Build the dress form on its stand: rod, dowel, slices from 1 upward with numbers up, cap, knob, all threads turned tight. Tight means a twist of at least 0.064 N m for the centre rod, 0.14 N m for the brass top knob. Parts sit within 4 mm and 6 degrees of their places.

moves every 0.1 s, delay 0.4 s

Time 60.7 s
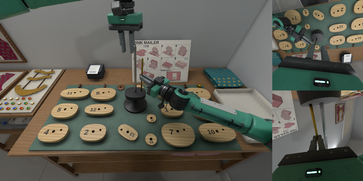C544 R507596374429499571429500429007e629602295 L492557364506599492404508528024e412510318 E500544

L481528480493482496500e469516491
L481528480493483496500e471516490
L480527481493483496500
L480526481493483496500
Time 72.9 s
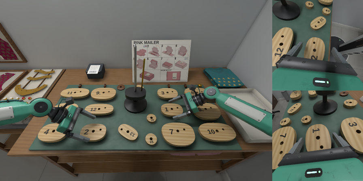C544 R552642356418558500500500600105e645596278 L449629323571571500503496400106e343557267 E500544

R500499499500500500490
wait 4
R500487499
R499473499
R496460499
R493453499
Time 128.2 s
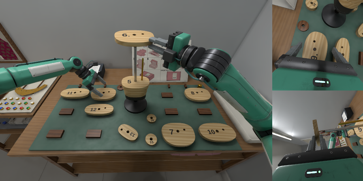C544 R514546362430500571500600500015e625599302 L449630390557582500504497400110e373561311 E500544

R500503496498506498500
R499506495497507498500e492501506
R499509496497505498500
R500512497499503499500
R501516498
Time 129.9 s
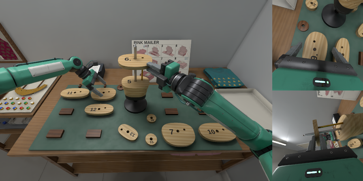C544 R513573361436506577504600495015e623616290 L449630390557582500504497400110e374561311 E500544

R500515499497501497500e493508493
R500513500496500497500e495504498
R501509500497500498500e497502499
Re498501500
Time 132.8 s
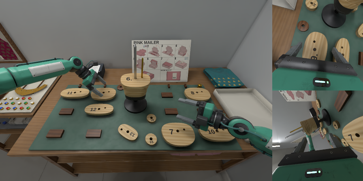C544 R549612335419524554505594467091e659587239 L449630390557582500504497400110e373561312 E500544

R522514472506495490500e487517454
R521514474506496491500e486513459
R517511480505497492500e490506470
R510507488503498494500e494503484
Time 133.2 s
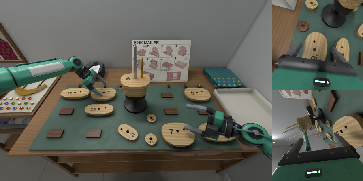C544 R557616326418526550512595471110e658588225 L449630390557582500504497400110e373561312 E500544

R504503494502498497500e498501494
R501501497
hold
hold
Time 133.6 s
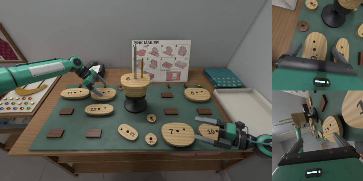C544 R566622316419533548527594481110e652594207 L449630390557582500504497400110e373561312 E500544

R500499499
hold
R499504499
R499513500
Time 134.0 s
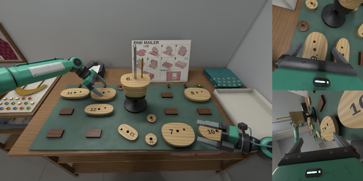C544 R567623314419534547529594483110e652594205 L449630390557582500504497400110e374561312 E500544

R499519500
R498519501
R496515501
R494507502
R493502503
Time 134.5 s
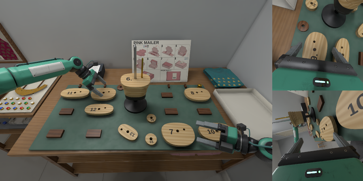C544 R567626314419534547529594483110e651596205 L449630390557582500504497400110e374561312 E500544

R491500505
R491500504
R495500502
R497500500500500500460
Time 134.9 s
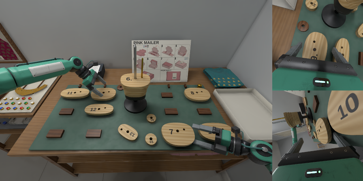C544 R565632315419534547529594483109e650599207 L449630390557582500504497400110e373561312 E500544

R498501500500500499460
R498501500499500498460
R499499499499501498460
R500499498499500498460
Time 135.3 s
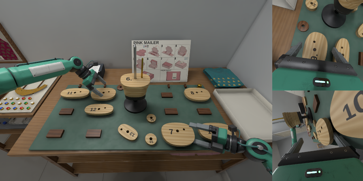C544 R563632317419535547530594482109e652597211 L449630390557582500504497400110e374561312 E500544

R500499498499500498460
R500499499499500498470
hold
hold
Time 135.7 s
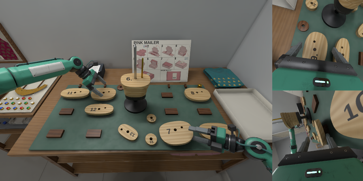C544 R563633317420538546533593481049e654594213 L449630390557582500504497400110e374561312 E500544

R500487499
R500474499
R499468499501500502500
R497465502503499505500
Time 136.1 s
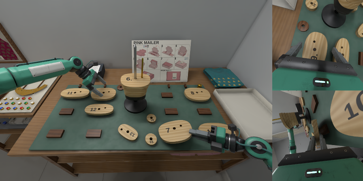C544 R563633317421540546534592480016e656591215 L449630390557582500504497400110e374561312 E500544

R494459511505497508500
R490454520506495510500
R487454523505494509500
R485454522504495508500
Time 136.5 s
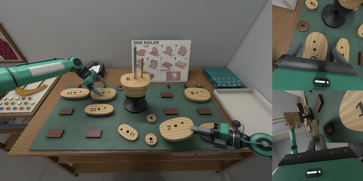C544 R563624317421540546534592480016e657586215 L449630390557582500504497400110e374561312 E500544

R485453519503497506500
R485452515503498505500e504491533
R486451513503499504500e501493532
R486448513502500504500e497503533
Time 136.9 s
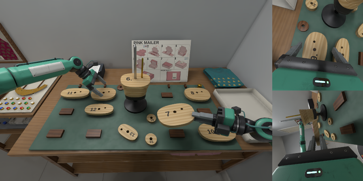C544 R559606325413527542524596488016e657590224 L449630390557582500504497400110e373561312 E500544

R486448513502501504500e494510534
R484447513502501505500e493509537
R483448513503502505500e490508541
R483448514503503505500e488505544
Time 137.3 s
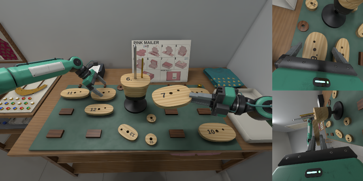C544 R552585333410518540517598493016e659585238 L449630390557582500504497400110e373561312 E500544

R481450517502503505500
R478452520502503504500
R472460523503504504500
R468469527503504505500
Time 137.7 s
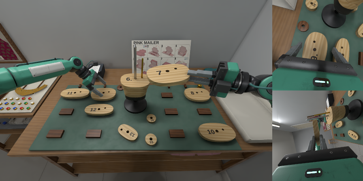C544 R545564339410512542511599495016e657588254 L449630390557582500504497400110e373561312 E500544

R463485528502503504500
R461501527502503503500
R467510522
R478513514501501502500
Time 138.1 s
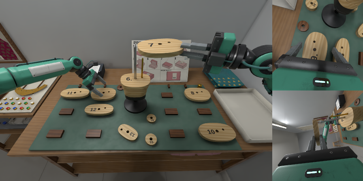C544 R536544349412506547506600497016e650586276 L449630390557582500504497400110e373561311 E500544

R488511506
R495505502
R498502500
hold
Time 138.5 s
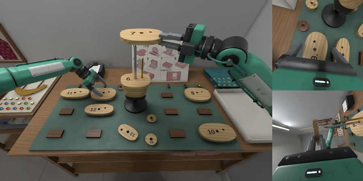C544 R520543361414501551501600500016e636591295 L449630390557582500504497400110e374561311 E500544

R500499499
hold
hold
R499505500500500500500
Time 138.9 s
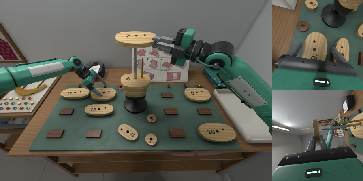C544 R516546363414500551501600500016e632594297 L449630390557582500504497400110e373561311 E500544

R497514501499501499500
R497519501
R499521499
R500527499
R500533499
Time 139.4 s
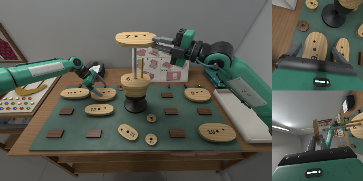C544 R516547364414501551501600500016e632595297 L449630390557582500504497400110e373561311 E500544

R500529499e503511488
R501522499e503506491
R501522499e502507492
R500527499e501509491
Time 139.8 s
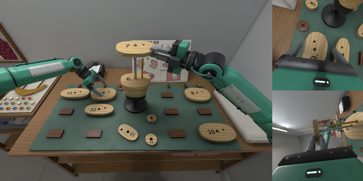C544 R515558364414502552502600499015e632600293 L449630390557582500504497400110e374561311 E500544

R500534499e501510488
R500539499500501500500e502510487
R500533499499501499500e501507491
R500523499498500498500
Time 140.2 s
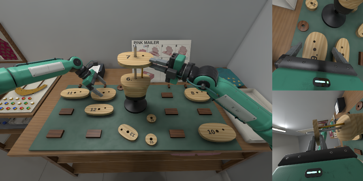C544 R515570364414502552502600499015e634604288 L449630390557582500504497400110e373561311 E500544

R500516499498500497500
R500513499497501495500
R500508499
R500502500500500499510
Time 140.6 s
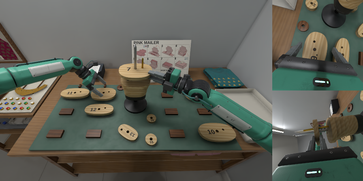C544 R515585364415503552502600498015e635609283 L449630390557582500504497400110e373561311 E500544

R501499500500500500506
hold
R500500499
hold
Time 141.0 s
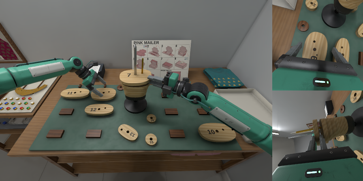C544 R515592364415509552508600495015e635609282 L449630390557582500504497400110e374561311 E500544

hold
hold
hold
hold
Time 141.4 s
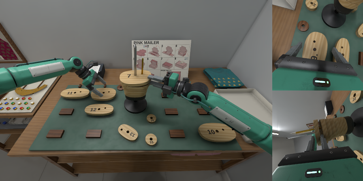C544 R515592364415510552508600494021e635609282 L449630390557582500504497400110e374561311 E500544

hold
R499499498
hold
R499499499
R499499499
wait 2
R504499496
R511498492
R517498492
R521499494500501499500
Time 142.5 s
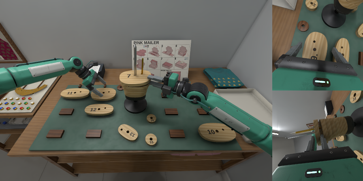C544 R515592364415510552508600494021e634609283 L449630390557582500504497400110e373561311 E500544

R531503499499503498500e522478484
R544507504498506496500e527471478
R551510507498507495500
R553512507498506494500
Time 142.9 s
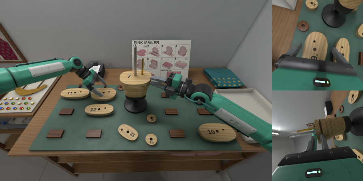C544 R519591362415510552508600494021e639607279 L449630390557582500504497400110e374561311 E500544

R553515509497506494500
R553518510497507494540
R551519510498508494540
R552520511498509494540
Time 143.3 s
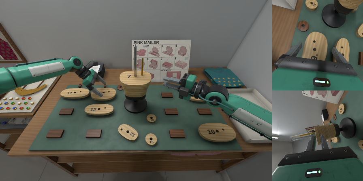C544 R537594364420515558513599491021e650595269 L449630390557582500504497400110e373561311 E500544

R552521511498510496540
R552522510498511497540
R552521510497512498540
R553521511497513499521
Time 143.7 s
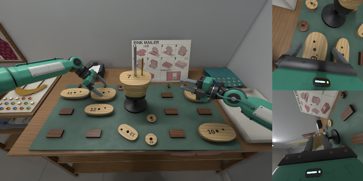C544 R561602368428525565520597486043e657585258 L449630390557582500504497400110e373561311 E500544

R553521511498513500500
R552519510498513501500
R544516507497512501500
R533512504498509501500
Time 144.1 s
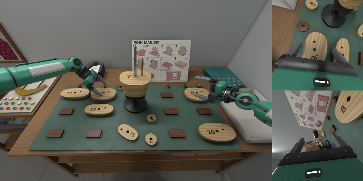C544 R584612373441531575522595478107e659580250 L449630390557582500504497400110e373561311 E500544

R521506503499506500500
R510503501
R505499500500501500500
hold
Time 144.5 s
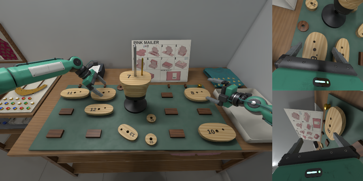C544 R605621377456534583517594471110e660578247 L449630390557582500504497400110e373561311 E500544

hold
R499499499
R499500499
R499507499
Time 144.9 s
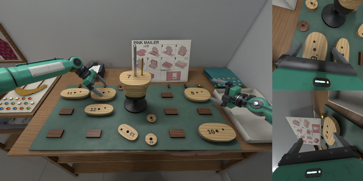C544 R612623379460535585515594469110e660578246 L449630390557582500504497400110e373561311 E500544

R499516499
R498522499
R498521500
R497514502
R496505505
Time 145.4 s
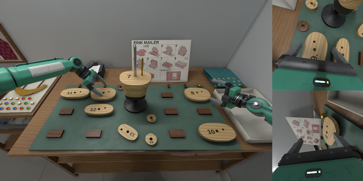C544 R612624379460534585514594469110e660579246 L449630390557582500504497400110e373561312 E500544

R496501508
R495501509
R496501506
R497501504501500500460
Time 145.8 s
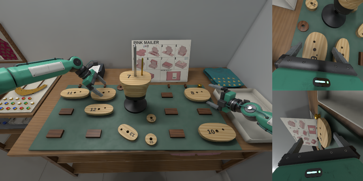C544 R611633379460534585514594469110e658587247 L449630390557582500504497400110e373561312 E500544

R498501502500500500460
R498500501499500500460
R499497499498501499460
R500498498498501498460
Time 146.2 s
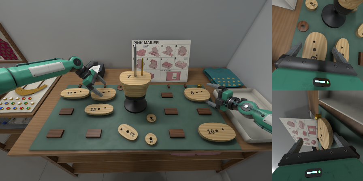C544 R610633382460535585515594468109e658587251 L449630390557582500504497400110e373561312 E500544

R500498498498500498461
R500500498497500499500
hold
hold
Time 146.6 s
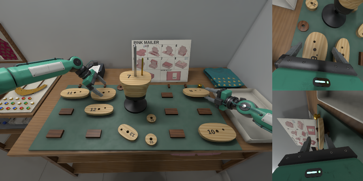C544 R609634383461537584515593466039e658584252 L449630390557582500504497400110e373561311 E500544

R499486498
R499473498
R498467498503500501500
R494468497506499503500
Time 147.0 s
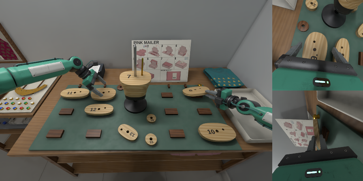C544 R610634383462540583517591463016e659580254 L449630390557582500504497400110e373561311 E500544

R486465492511499505500
R478463486514499506500
R472465483512499505500
R469468482509499504500
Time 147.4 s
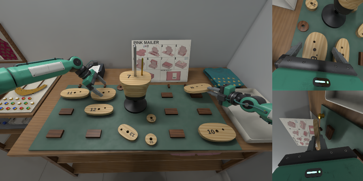C544 R610625382462540583516592464016e660575252 L449630390557582500504497400110e373561311 E500544

R465469482507499503500
R461467481505498503500
R459464483505498503500
R460462485504498502500
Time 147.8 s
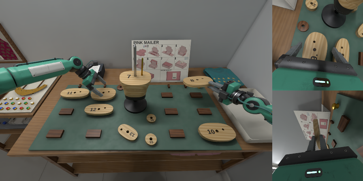C544 R602611378458522588509598480016e661571248 L449630390557582500504497400110e373561311 E500544

R460462488503498501500
R461460492502499501500
R462459495502499501500
R464457496502499501500
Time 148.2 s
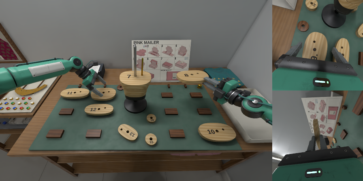C544 R586596370456512589505599489016e662566247 L449630390557582500504497400110e373561312 E500544

R465456498502499502500e494491530
R466456499e492490533
R466455499502500501500e488490537
R465456499503501501500
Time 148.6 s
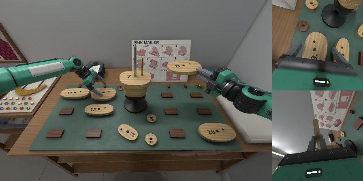C544 R569579367454509588504600492016e661565254 L449630390557582500504497400110e373561312 E500544

R465458498
R463460496502501502500
R458464492503502502500
R454472489
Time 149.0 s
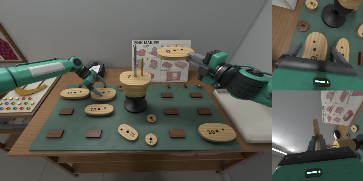C544 R554560367454506588503600494016e657561268 L449630390557582500504497400110e373561311 E500544

R452484488502501501500
R451499488502502501500e459495549
R457510489e460503542
R469514492501500501500e470508528
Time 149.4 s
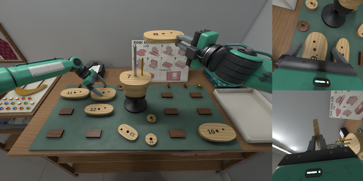C544 R537543366456503590501600497016e648555287 L449630390557582500504497400110e373561311 E500544

R482513495e481510516
R492507497 Le501503500
R497502498
R499501499
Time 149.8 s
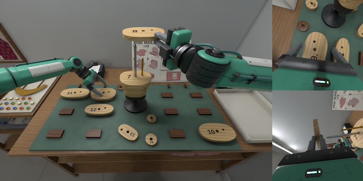C544 R517542361458501591501600500016e632553307 L449630390557582500504497400110e374561311 E500544

hold
hold
hold
hold
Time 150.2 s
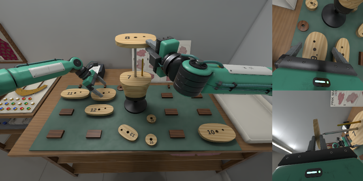C544 R511547360458500591500600500016e627557312 L449631390557582500504497400110e373562311 E500544

hold
R502499499
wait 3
R499506498501501501500 L499510500
R499514497 L498521501
